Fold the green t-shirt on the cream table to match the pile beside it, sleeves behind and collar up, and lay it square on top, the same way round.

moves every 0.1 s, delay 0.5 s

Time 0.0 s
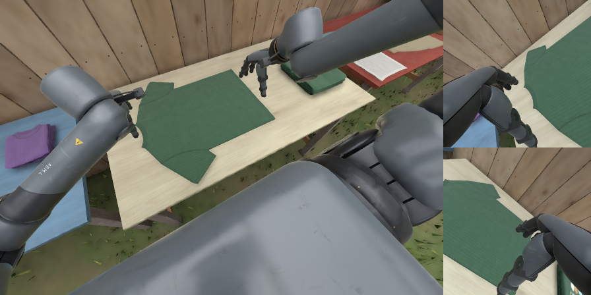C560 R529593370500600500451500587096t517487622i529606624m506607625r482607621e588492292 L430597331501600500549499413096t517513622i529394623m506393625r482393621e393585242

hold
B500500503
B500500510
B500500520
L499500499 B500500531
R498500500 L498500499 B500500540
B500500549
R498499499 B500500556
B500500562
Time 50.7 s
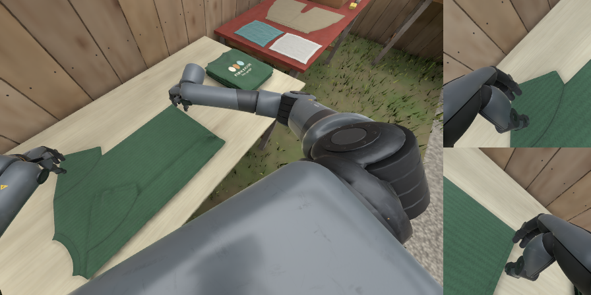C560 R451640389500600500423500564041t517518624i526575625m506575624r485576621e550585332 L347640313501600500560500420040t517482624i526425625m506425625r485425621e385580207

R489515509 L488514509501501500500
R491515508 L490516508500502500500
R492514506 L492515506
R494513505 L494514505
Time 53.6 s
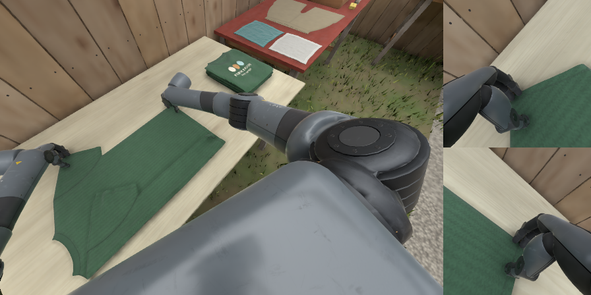C560 R436658401500600500423500564041t517518624i526575625m506575624r485576621e517583328 L331658326500600501553501415040t517482624i526425625m506425625r485425621e389585232

Rt500506500i499495500m500496500r500495500 Lt500494500i500505500m500505500r500505500
Lm500505500
Ri499494500m500495500r500495500 L500505500m500505500
R501505500t500505500i499494500m500496500r500495500 Lt500495500i500505500m500505500r500504500
Rt500505500i499494500m500496500r500495500 Lt500495500i500505500m500505500r500504500
R500505501i499494500m500496500r500495500 Lt500495500i500505500m500505500r500504500
Rt501506500i499494500m500496501r500495500 Lt500494500i500505500m500505500r500504500
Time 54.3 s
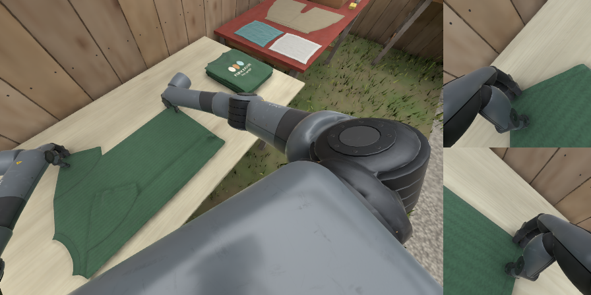C560 R436658401500600500423500564037t517519624i526573625m506573624r485573621e517582328 L330658326500600501553501415037t517480624i526427625m506427625r485427621e389585233

Rt501506500i499494500m500496501r500495500 Lt500494500i500505500m500505500r500504500
Rt500506500i499493500m500495500r500495500 L500506500t500494500i500505500m500505500r500504500
Rt500507500i499493500m500494500r500495500 Lt500493499i499505500m500505500r500504500
Rt500507499i499493499m500494499r500495500 Lt501493499i499505500m500505500r500504500
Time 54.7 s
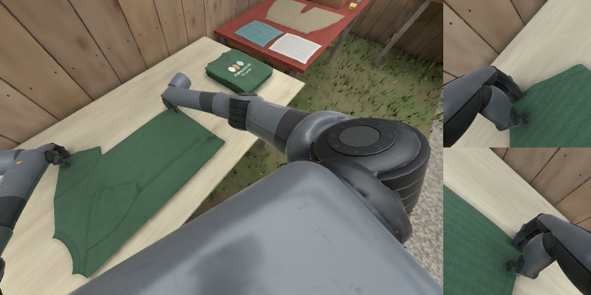C560 R436658401500600500423500564028t516523624i525566625m506568624r486567621e516583328 L330658326500600501553501415027t517476624i525432625m506433625r486432621e389585233

R500505501t500508499i499492499m500495500r500495500 Lt501493500i499506500m500505500r500504500
Rt501507499i499493499m500495500r500495500 L500505499i499506500m500505500r500504500
Rt501506500m500495500r500495500 Lt500495500i499506500m500505500r500504500
Rt501501500i500496499m500495500r500495500 L500506499t500493500i499507500m500505500r500505500
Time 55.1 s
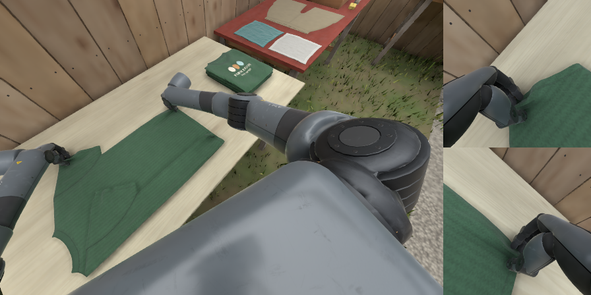C560 R436658401500600500423500564015t516528624i524557625m506562625r486560621e516582328 L330658326500600501553501415015t516470624i525438625m506440625r486438621e389585233

Rm500495500r500495500 Lt500492499i499508499m500506500r500505500
Rm500494500r500495500 Lt500492499i499508498m500506499r500505500
Rm500494499 Lt501489496i499508497m500503498r501507500
Rt501516496i499492497m500497498 Lt503475491i499514494m500507496
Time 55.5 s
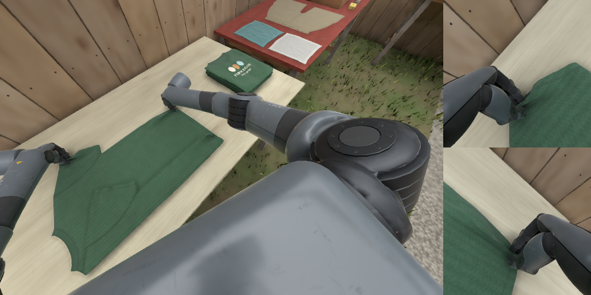C560 R436658401500600500423500564004t516532624i524551625m506555625r487554621e516582328 L331658326500600501553501415004t517465624i524444626m506446625r487443621e389585233

Rt503528490i499485494m500495496 Lt505464483i498520491m500510494
Rt505538483i498480490m500492494 L499505499t506460481i498521490m500511494
hold
hold
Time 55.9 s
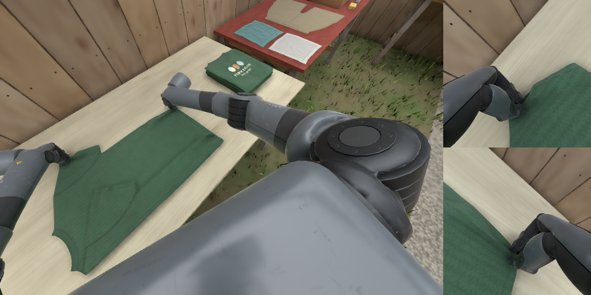C560 R436657401500600500423500564002t517531624i524550625m506550625r487548621e516582328 L331658326500600501553501415000t516464625i524448625m506449625r487449621e389585233

Rm500491496 L499506499
hold
hold
L499505499
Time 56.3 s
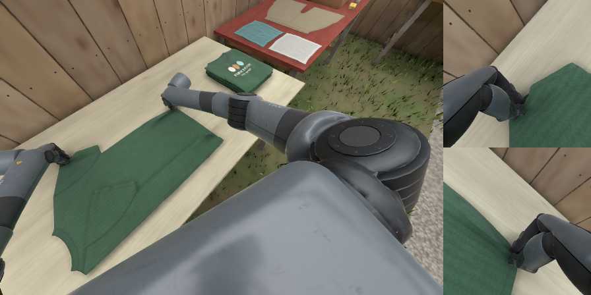C560 R436658401500600500423500564000t516535624i524549624m506550624r487548621e516582328 L331658326500600501553501415000t515462625i524449625m506448625r487453621e389585233

R500505500
L499506500m500512494
hold
Rm500491495
hold
R500506501 L499505499
hold
R501505500
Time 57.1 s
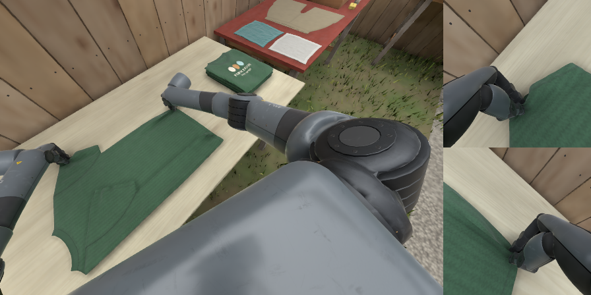C560 R436658401500600500423500564000t516535624i524549624m506549624r487548621e516583328 L330658326500600501553501415000t515462625i524448625m506448625r487453621e389585233

L499506500
hold
hold
hold
R501506501500501500500 L500505500
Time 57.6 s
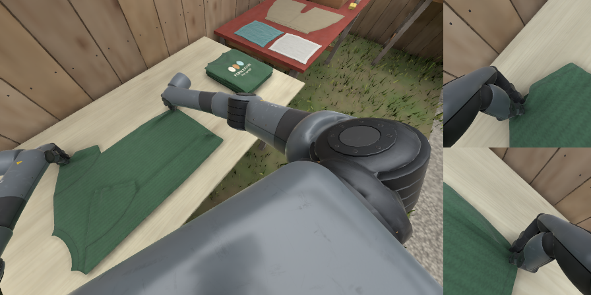C560 R436658401500600500423500564000t516535624i524549624m506549624r487548621e517583328 L331658326500600501553501415000t515462625i524448625m506448625r487453621e389585233

hold
hold
hold
R502504500 L501499499499499500500
R502502500500500500500 L503493497
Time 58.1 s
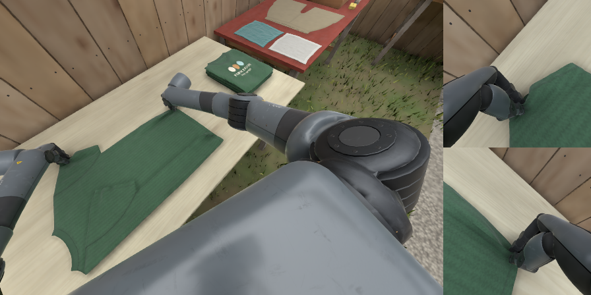C560 R436658401500600500423500564000t516535624i524549624m506549624r487548621e517583328 L331658326500600501553501415000t515462625i524448625m506448625r487453621e389585233

R503500499 L504488496500499500500
R503498498 L504485495500498500500
R503496498 L506484495
R503495498501500501500 L507484496500499500500
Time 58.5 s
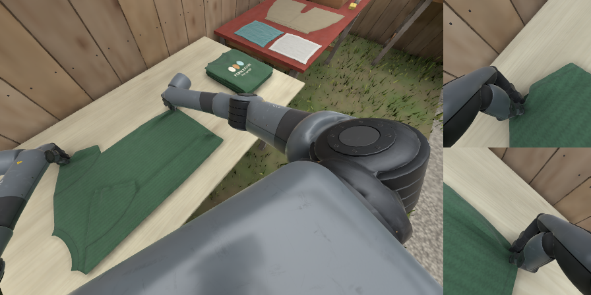C560 R436658401500600500424500565000t516535624i524549624m506549624r487548621e518583328 L331657326500600500553500415000t515461624i524448625m506448625r487453621e389585232

R503495498 L507484494500499500500
R502495498 L508484493500498500500
R503495497 L509483491500498500500
R503495497500500501500 L509484492500498500500
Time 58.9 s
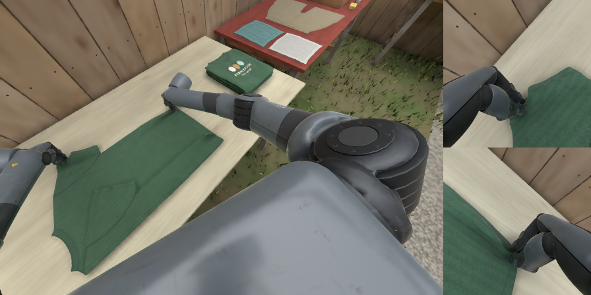C560 R437656400500600500424500565000t516535624i524549624m506549624r487548621e522584328 L333651324500600500555500417000t515461624i524448625m506448625r487453621e387584225

R502496499 L506490495
hold
hold
hold
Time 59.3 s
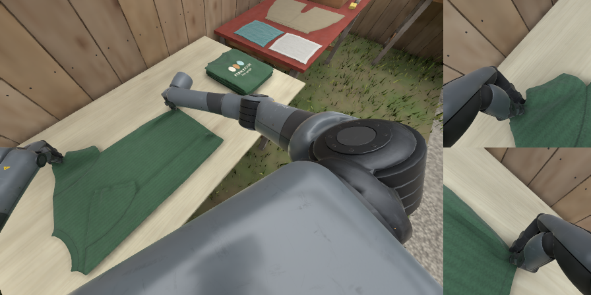C560 R438654399499600501424498564000t516535624i524549624m506549624r487548621e526585329 L337644320500600500557500418000t515461624i524448625m506448625r487453621e386582218

hold
hold
hold
hold
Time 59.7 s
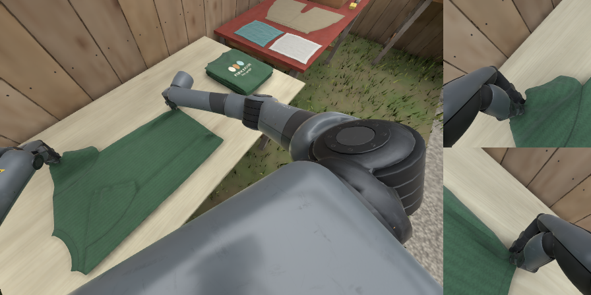C560 R439653399498600501424498565000t516535624i524549624m506549624r487548621e528585329 L338642319500600500558500419000t515461624i524448625m506448625r487453621e385582216

hold
R502495498501500500500 L506489496501499500500
R504490496 L513479491502498501500
R506490495501500501500 L516477487
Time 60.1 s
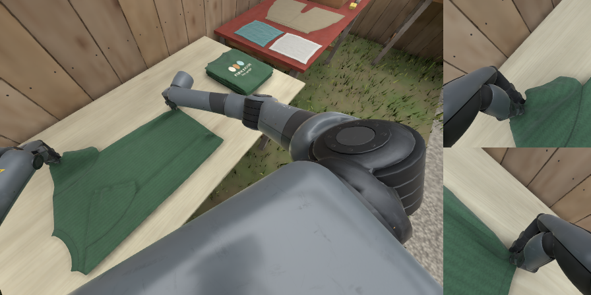C560 R439653399498600501424498565000t516535624i524549624m506549624r487548621e528585330 L338642319500600500558500419000t515461624i524448625m506448625r487453621e385582216

R506492494 L517481486500498500500
R506494495 L517483485500498500500
R506495495500499501500 L518484485500498500500e498489478
R507494495501500501500 L519485483500497500500
R507495494501500501500 L521486482500497500500
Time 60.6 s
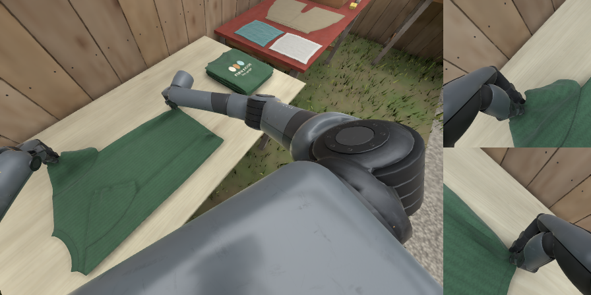C560 R440651398498600502424497565000t516535624i524549624m506549624r487548621e532586330 L342636317499600502559502420000t515461624i524448625m506448625r487453621e385580209

R507495494 L523488481500498500500
R508496494 L524490481500498500500
R508497494501500501500 L524493480500497500500
R508498493 L524496479500497500500
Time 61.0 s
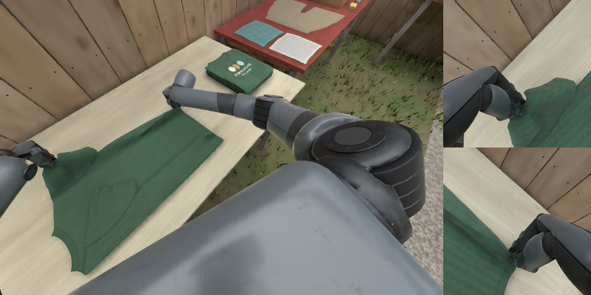C560 R443648395496600503424495564000t516535624i524549624m506549624r487548621e539587330 L351627309498600502563503422000t515461624i524448625m506448625r487453621e384576199

R508499493 L525498479500497500500
R508499493500500501500 L525500479500498500500
R508500494 L524503480500498500500
R507500494501500501500 L524506480500497500500e508496483
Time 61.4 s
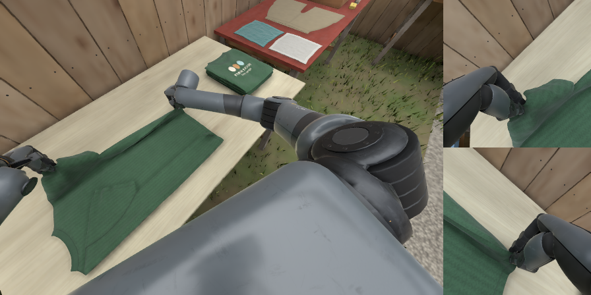C560 R446646393495600505423493564000t516535624i524549624m506549624r487548621e544589330 L361623300497600503566504425000t515461624i524448625m506448625r487453621e386573190

R507502494 L523508481500497500500
R507503494501500501500 L521510482499497500500
R507503494 L520512483
R506503495 L519514484500498499500
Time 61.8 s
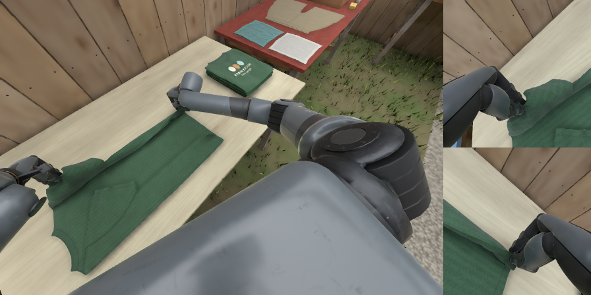C560 R449645390494600505424492564000t516535624i524549624m506549624r487548621e549590328 L371623292497600503568504427000t515461624i524448625m506448625r487453621e389571180

R505504495500500501500 L518515485500497500500
R505504496 L517515486500498500500
R506504496 L514515488500498500500
R505504497501500501500 L513517489500498500500
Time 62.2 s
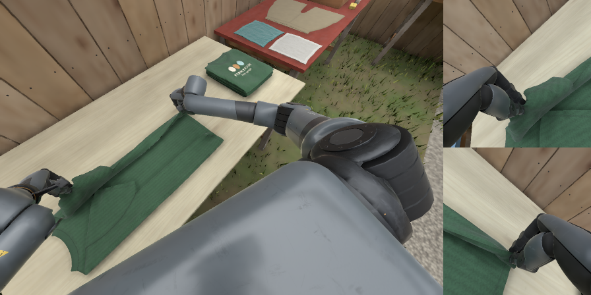C560 R452647387493600507424490564000t516535624i524549624m506549624r487548621e554592327 L382627283497600503571504430000t515461624i524448625m506448625r487453621e393571174

R504505497 L512517490500498500500
R503505497e504500499 L511516491500498500500
R503504498 L509516492500498500500
R502504498501500501500 L508515493e507505496
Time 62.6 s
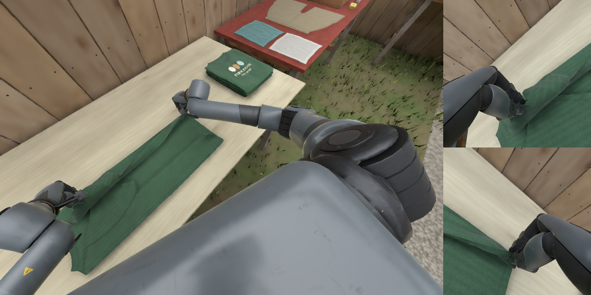C560 R454648386492599507424489564000t516535624i524549624m506549624r487548621e557593325 L388633277497600503574504432000t515461624i524448625m506448625r487453621e398575169

R502505497 L507515494500499500500e506504497
R502504498 L507515494500498500500e507507498
R502504498 L506514495e507507498
R502504499 L505513496500499500500e507507498
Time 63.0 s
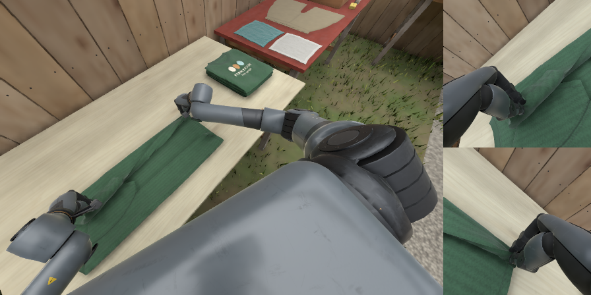C560 R456650384491599508424488564000t516535624i524549624m506549624r487548621e559593324 L393640273496600503576505435000t515461624i524448625m506448625r487453621e403578166

R501504499 L504513496500498500500e506506499
R501504499501500501500 L504513496
R501502499 L503507498
R501501499500500500500 L501502499
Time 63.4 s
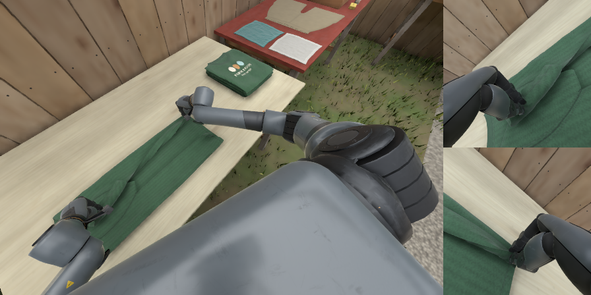C560 R457652383490599509424487564000t516535624i524549624m506549624r487548621e560595323 L397648270496600503577505437000t515461624i524448625m506448625r487453621e406581165

L500500500
hold
hold
hold
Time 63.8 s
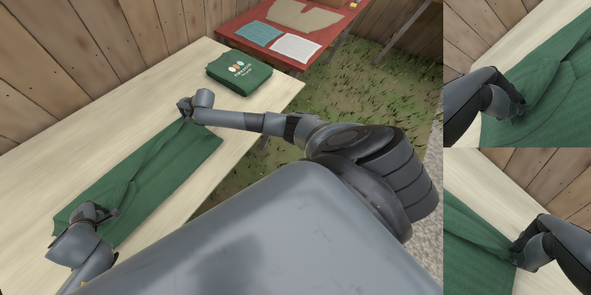C560 R457654383489599509424486564000t516535624i524549624m506549624r487548621e560596322 L398652269496600503578505438000t515461624i524448625m506448625r487453621e408583165

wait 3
R499500501499500499500 L499501501500500499500
R497501503497500497500 L498501502499500498500
R495502504496500495500 L496502503497499496500
R494501505495500494500 L495503504496499495500
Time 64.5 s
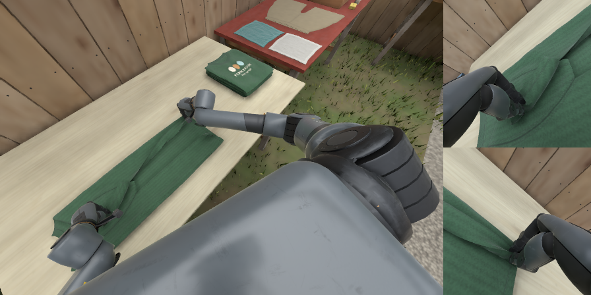C560 R458654383489599509424486564000t516535624i524549624m506549624r487548621e560596322 L398653269496600503578505438000t515461624i524448625m506448625r487453621e408583165

R495501505495500494500 L496502504496500496500
R496500503496500496500 L497501503498500497500
L499500501499500499500
L500500500
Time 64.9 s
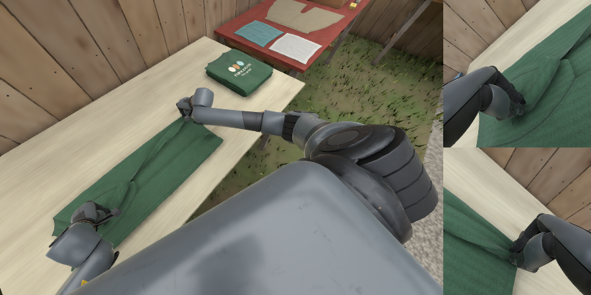C560 R456654384495600505424493564000t516535624i524549624m506549624r487548621e557594324 L397653270501600500579500439000t515461624i524448625m506448625r487453621e407584166

hold
hold
hold
hold
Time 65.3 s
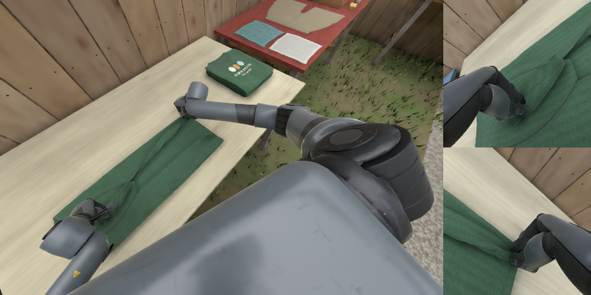C560 R455654385500600500423500564000t516535624i524549624m506549624r487548621e552591327 L397654271504600497579495438000t515461624i524448625m506448625r487453621e405584169

R501501501
L499501499
hold
hold
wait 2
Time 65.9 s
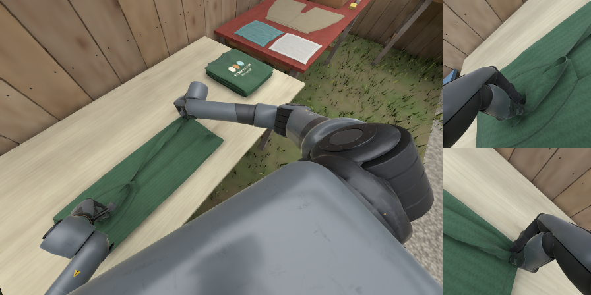C560 R455655385499600500423500564000t516535624i524549624m506549624r487548621e552592327 L396654271504600497579495438000t515461624i524448625m506448625r487453621e405584169

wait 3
R500500501500500499500 L500500501500500499500t506463482
Rt504524490i499490495m500499498r499507501 Lt505475489i499512495m500504497r499493501
R499500500499500498500t502500498i501512502m500512500r499516501 L500500500499500499500t502501498i501490501m500486500r499484502
R499500500498500498500t501481500i502525501m500528501r498526501 L500500500t501523500i502474501m500472501r497470500
R499500501498500498500t501475501i503528500m500526501r498526500 L499500501499500498500t501529500i502475500m500477500
R500501501498500497500t500478501i502521499r499516499 L499500501498500498500t501525500i502483499m500486499
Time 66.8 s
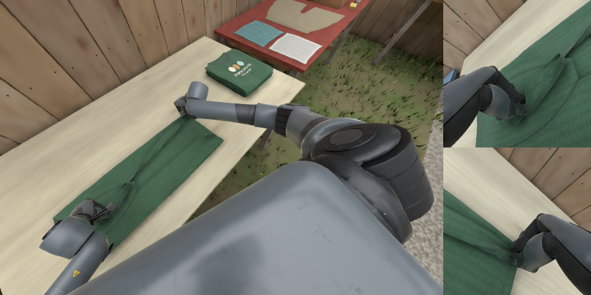C560 R455655385500600500423500564000t516535624i524549624m506549624r487548621e552591327 L396654271504600497579495438000t515461624i524448625m506448625r487453621e405584169

R500500501498500497500t500490500m500508500r499508499 L499500500498500498500t500510499i501492498m500495498r499493499
R499499501498500497500t500498500i500503499m500503500 L500500500498500498500t500502500
R499500500497500496500m500501500 L500499501498500497500t500499500m500499500
R499500500497500496500 L499499501498500497500
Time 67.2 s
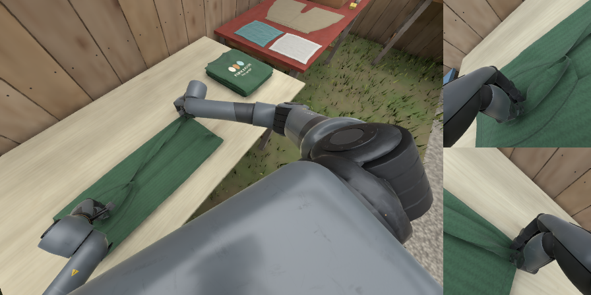C560 R455655385502600498424503564022t517528623i525565626m506568625r486568622e550591328 L396654271506600496579493439024t516471624i525432627m506429626r485431622e404584169

R499500500497500497500 L499500500498500498500
R499500501498500498500 L499500500498500498500
R500500501499500498500
R500499500499500498500 L500500500499500499500
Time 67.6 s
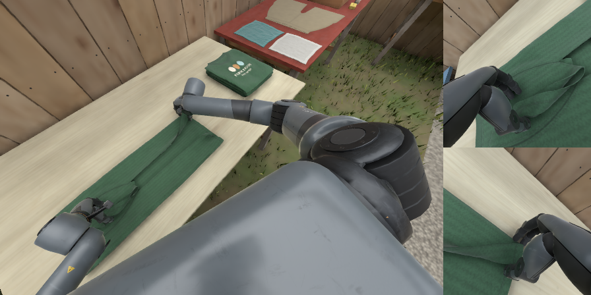C560 R455655385508599494424510564051t517513624i527580625m506580625r484580621e547589329 L396654271510599493578488439051t517487624i527420625m506420624r484420621e403583171

R499500500499500498500
R500500500499500499500 L500500500500500499500
R502500499 L501500499
R503499497 L504500498
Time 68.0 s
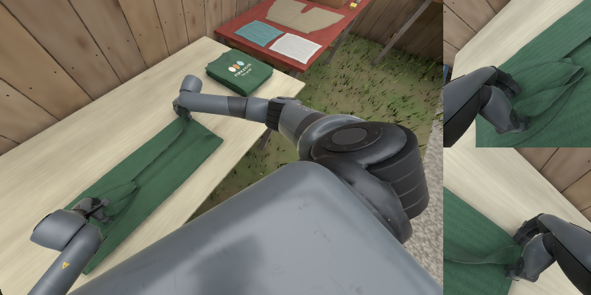C560 R455655386512599491424515564050t517514624i527580624m506580625r484580621e545588330 L396654271513599490578484439050t517487624i527420625m506420625r484419621e402583172

R504500496 L505499497
R505500496 L506499496
R506500495 L506500496
R506500495 L506500496
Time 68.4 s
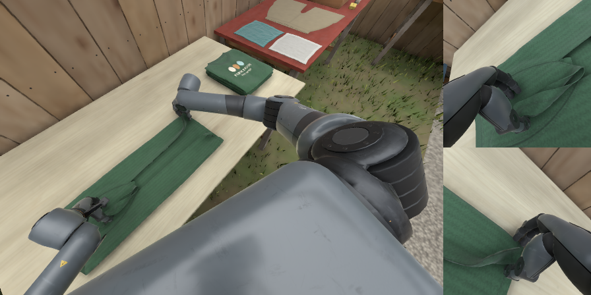C560 R455655385514598489425517563050t517514624i527580624m506580625r484580621e544587330 L396654271514598490578483439050t517487624i527420625m506420625r484419621e401583172

R506500494 L507500495
R507500494 L507500495
R507500494 L508500495e500497497
R507500493 L509500494
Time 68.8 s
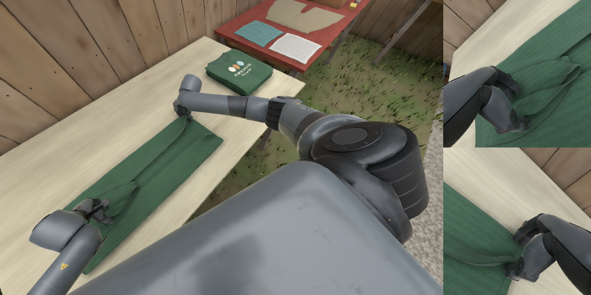C560 R457655384514599489425517564050t517514624i527580624m506580625r484580621e547588330 L398654269514598490578483439050t517487624i527420625m506420625r484419621e402583170

R509500492 L509500493
R509500492 L509499493
R509500491 L510499493
R509500491e512498499 L510500493
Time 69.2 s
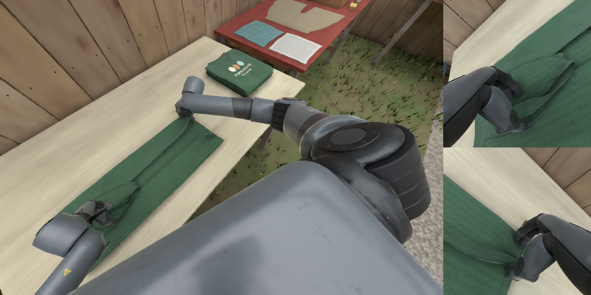C560 R460655381513599490425517564050t517514624i527580624m506580625r484580621e551589329 L401654267514598490578483439050t517487624i527420625m506420625r484419621e403582169

R509500492 L510500493
R509500492 L510500493
R509500491 L510500493
R509500492 L510500493
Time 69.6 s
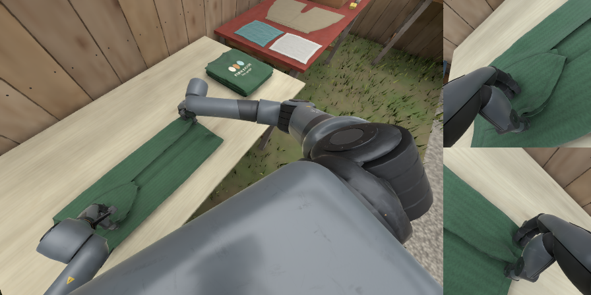C560 R464655377513599490425517564050t517514624i527580624m506580625r484580621e556589328 L406653264514598490578483439050t517487624i527420625m506420625r484419621e405581166

R509500493 L509500493
R508500493 L509500494
R507500493 L508500495
R507500494 L507500495
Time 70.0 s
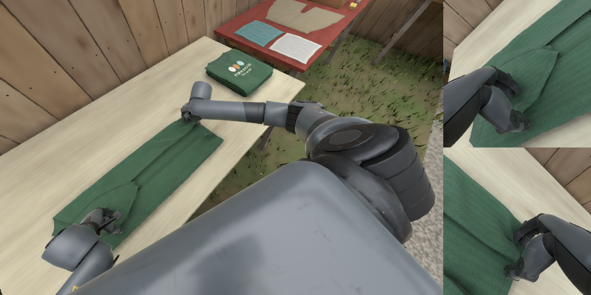C560 R467654374513599490425517564050t517514624i527580624m506580625r484580621e562589327 L409653261514599490578483439050t517487624i527420625m506420625r484419621e407580164

R506500494 L507500495
R506500494 L507500495
R505500496 L506500496
R505500496 L505500496
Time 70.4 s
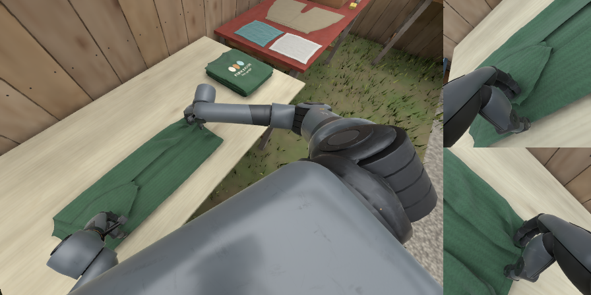C560 R471655370513599490425517564050t517514624i527580624m506580625r484580621e566589325 L414653258514598490578483439050t517487624i527420625m506420625r484419621e409580162

R504500496 L504500497
R504501496 L504500497
hold
R501500499
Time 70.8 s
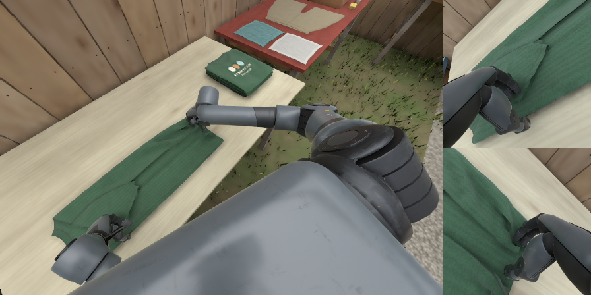C560 R474655368513599490425517564050t517514624i527581624m506580625r484580621e569589324 L416653256514598490578483439050t517487624i527420625m506420625r484419621e410579160

L500500500
hold
Le496498502
L500497500500501501500
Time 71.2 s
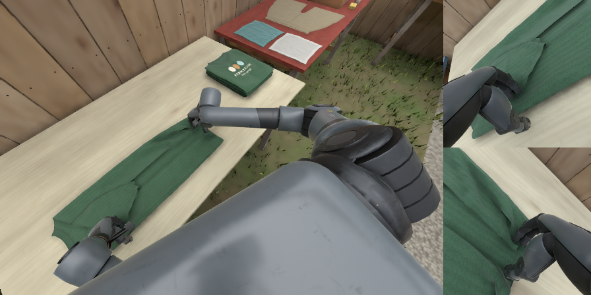C560 R475655367513599489425517564050t517514624i527581624m506580625r484580621e571589323 L418653255514598490578483439050t517487624i527420625m506420625r484419621e411579159

L500494500
L501493500501501501500e507501496
L502492502501502501500e520510491
R500501500 L506491506502503500500e551530487
